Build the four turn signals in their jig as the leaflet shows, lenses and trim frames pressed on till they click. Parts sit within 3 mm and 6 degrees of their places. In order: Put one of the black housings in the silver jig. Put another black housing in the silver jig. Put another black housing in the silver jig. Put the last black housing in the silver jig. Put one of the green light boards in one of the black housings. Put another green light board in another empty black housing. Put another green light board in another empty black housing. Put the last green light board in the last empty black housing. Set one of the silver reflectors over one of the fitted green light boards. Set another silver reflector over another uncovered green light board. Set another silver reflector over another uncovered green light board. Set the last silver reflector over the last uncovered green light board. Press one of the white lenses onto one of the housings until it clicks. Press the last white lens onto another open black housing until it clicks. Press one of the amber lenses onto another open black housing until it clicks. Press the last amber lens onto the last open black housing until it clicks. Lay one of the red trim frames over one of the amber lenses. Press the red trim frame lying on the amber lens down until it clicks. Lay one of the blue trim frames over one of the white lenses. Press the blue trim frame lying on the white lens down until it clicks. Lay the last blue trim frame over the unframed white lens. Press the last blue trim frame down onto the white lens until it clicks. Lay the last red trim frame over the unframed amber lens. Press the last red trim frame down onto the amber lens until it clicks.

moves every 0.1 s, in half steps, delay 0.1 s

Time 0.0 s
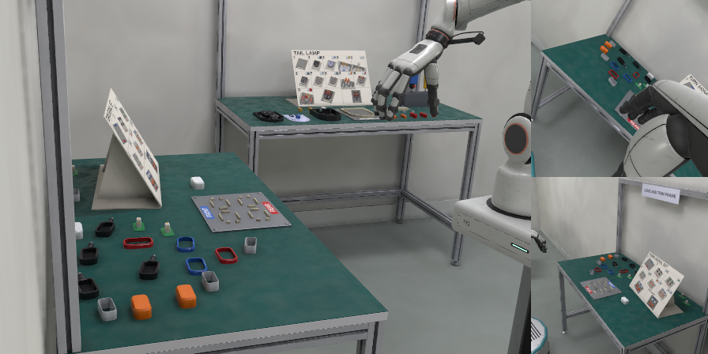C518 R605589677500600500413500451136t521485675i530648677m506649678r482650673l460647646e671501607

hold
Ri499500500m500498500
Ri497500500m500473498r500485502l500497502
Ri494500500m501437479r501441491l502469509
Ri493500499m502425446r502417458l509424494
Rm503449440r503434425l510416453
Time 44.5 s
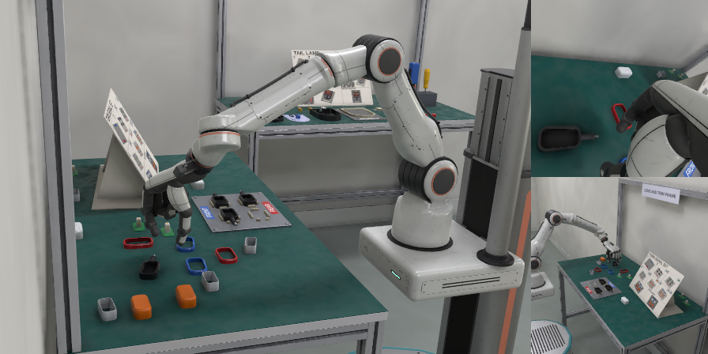C518 R453649590501600501414500551034t522528676i522605678m509561605r486557594l469556584e570548621

R482498467497464501500
R482500467497464501500
R483500465497464501500
R483500465497464501500
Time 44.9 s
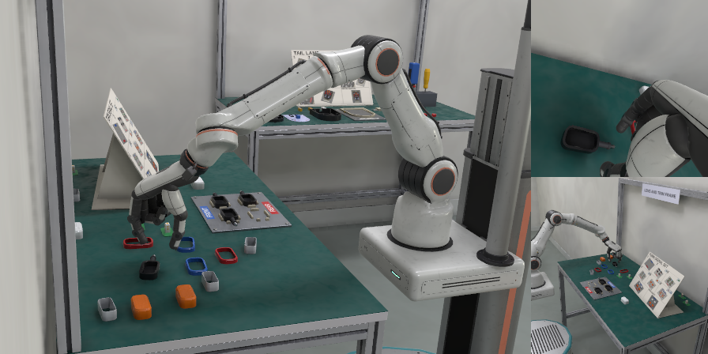C518 R449649582501600501403500525034t522528676i522605678m509561605r486557594l469556584e569548621

R485504466497466501500
R487514474497474501500
R489520482497484501500
R493516492
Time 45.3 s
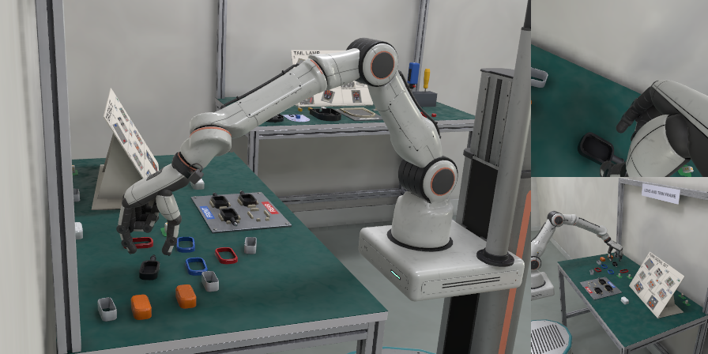C518 R446651574500600502400500501034t522528676i522605678m509561605r486557594l469556584e566550621

R498506499
R502498501497500501500
hold
R501498503
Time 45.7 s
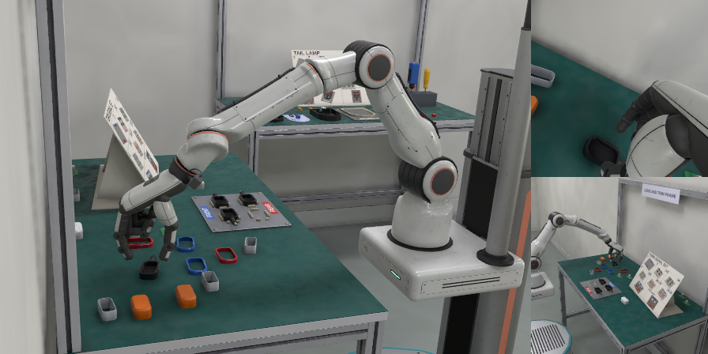C518 R445653573500600501400500498034t522528676i522605678m509561605r486557594l469556584e565551620

R501498503
R505502498
R513508493
R513510493500498500500
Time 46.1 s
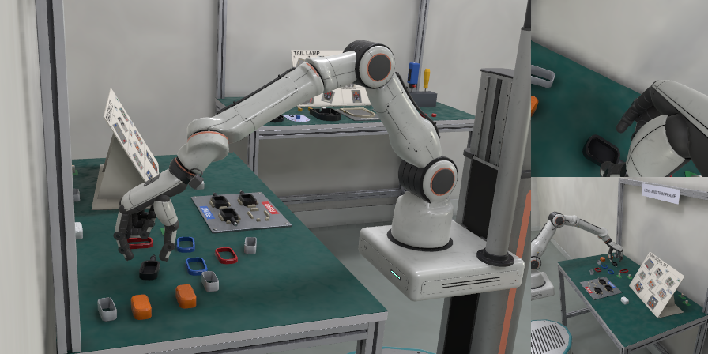C518 R445653573500600500400500498034t522528676i522605678m509561605r486557594l469556584e565551620

R507510495
R505520498
R504528500
R502520501
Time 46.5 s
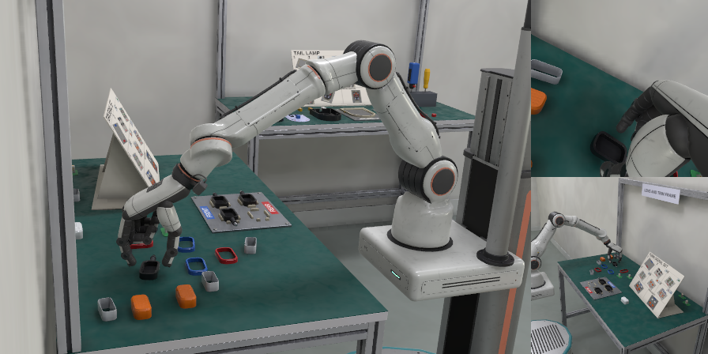C518 R447657571500600500400500497034t522528676i522605678m509561605r486557594l469556584e565551619

hold
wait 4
R501498503
hold
hold
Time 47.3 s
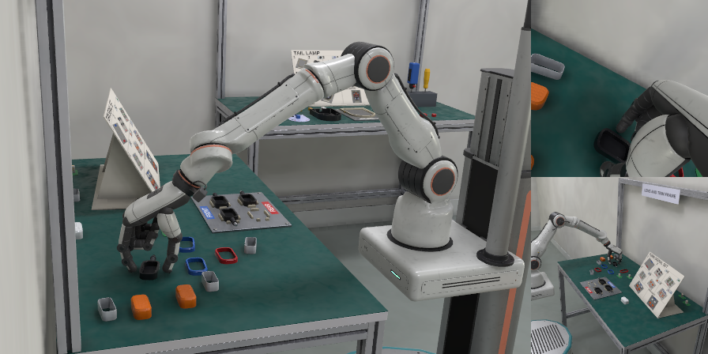C518 R447659571500600500400500497034t522528676i522605678m509561605r486557594l469556584e564552619

hold
Rt500505500i500496500
hold
Ri500496500
Rt499503500i499496500
Rt499503500i499496500
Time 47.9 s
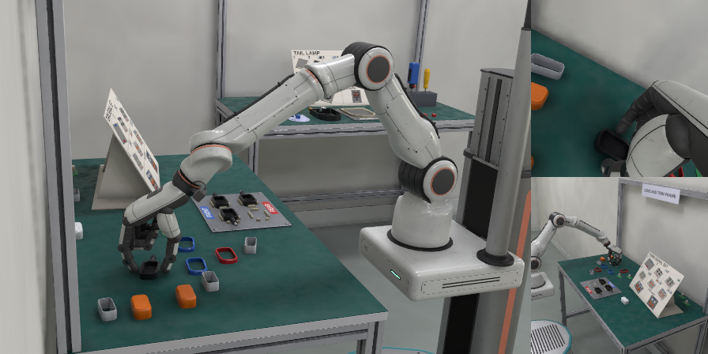C518 R447659571500600500400500497028t522533676i522602678m509561605r486557594l469556584e564552619

Rt500503500i500495500
Rt500504500i500495500
Ri500495500
Rt500504500i499495500
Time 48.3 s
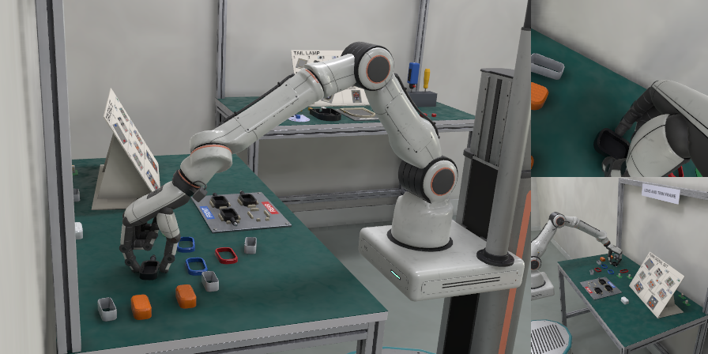C518 R447659571500600500400500497022t521536676i522597678m509561605r486557594l469556584e564552619

Rt500502500i500496499r500500499
Rt501508498i501491497m500501497r500500496l501500497
Rt501514497i502486496m500500495l501501496
Rt501514496r500500496
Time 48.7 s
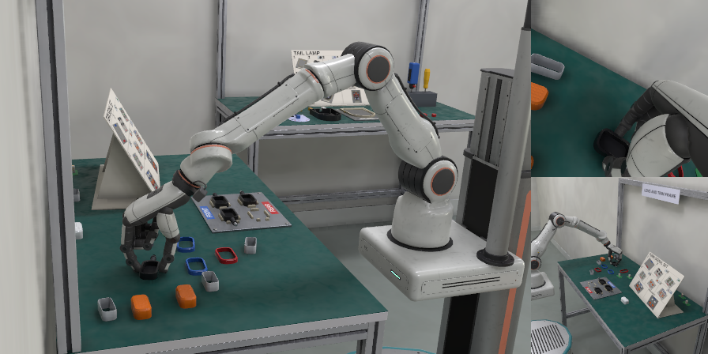C518 R447659571500600500400500497019t521537677i522594678m509562603r486557592l470556582e564552619

Rt501515497i502486497m500500495r500500496l501501496
R503486504m500500496r500500496
R504468505499502502500t501514497m500500496r500501496l501501497
R508456514499510502500m500500496r500501496l500501497
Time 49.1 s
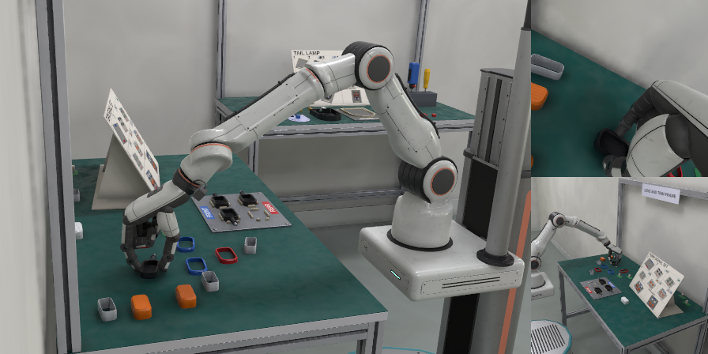C518 R447658571500600500400500497018t521538677i522594678m509562597r486557587l470557578e564552619

R516460525500524500500m500500496r499501496l500501497
R523472533501534498500m500500496r499501496l500501497
R525482537503536499500m500501496l500501497
R526488540503536499500r500502498
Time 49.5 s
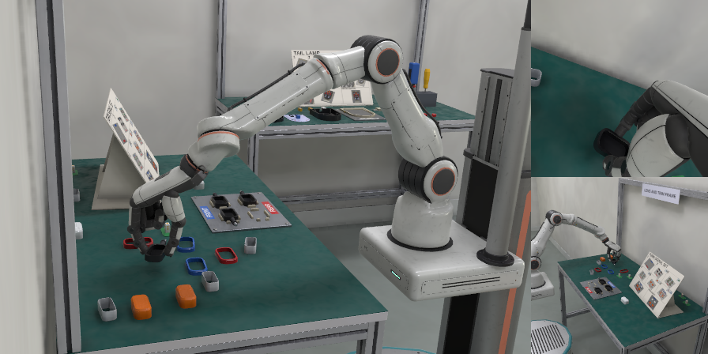C518 R451651577500600499401500516019t521538676i522594678m509562592r486558582l470559574e569548621

R528492541502538501500m500502498
R528496541501538498500
R527498542501538498500r499502499
R528498543503538499500
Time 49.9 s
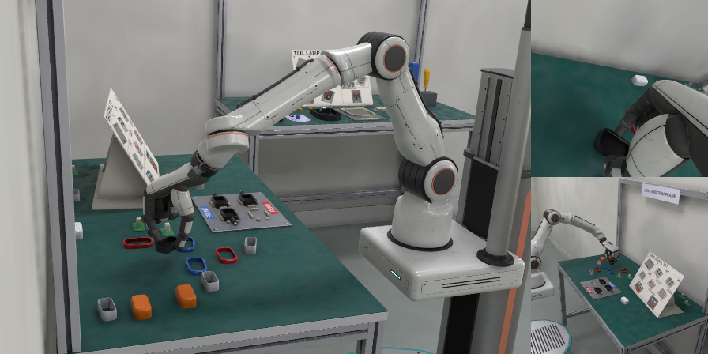C518 R456649585500600499410500543020t521538676i522594678m509564589r486560580l469559572e573546622

R528500543503536499500
R528498541503536499500
R527500542501536498500
R529500542501538498500
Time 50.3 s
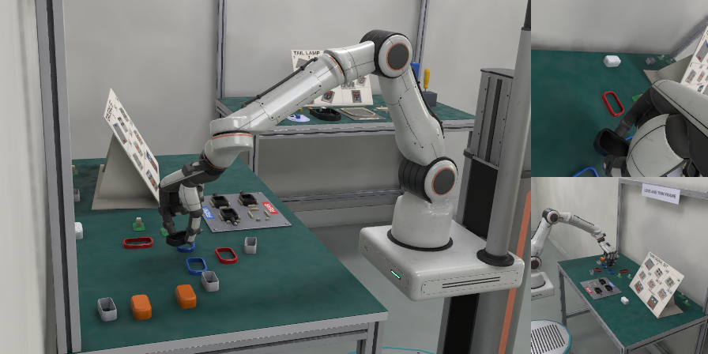C518 R462649594499600499425500566020t521538676i522594678m509564589r485561580l469559572e574545622

R528500543502538497500
R528498543502538497500
R527500542503536499500
R528500543503538499500
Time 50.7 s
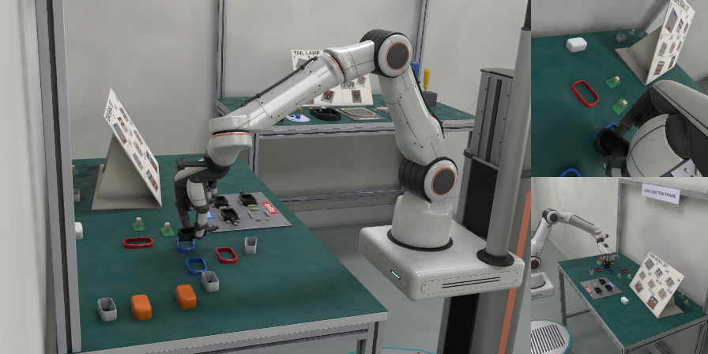C518 R468649604500600499446501584020t521538676i522594678m509564589r485561580l469559572e574545623

R528500541501536498500
R527500542501536498500
R528500543501538498500
R528500543501538498500
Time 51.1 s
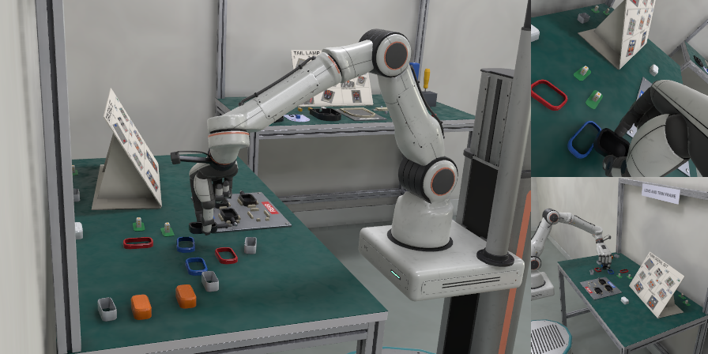C518 R473649612499600499471501596020t521538676i522594678m509564589r485561580l469559572e574545624

R528498543501538498500
R528498541501536498500
R528500541501536498500
R528500543501538498500
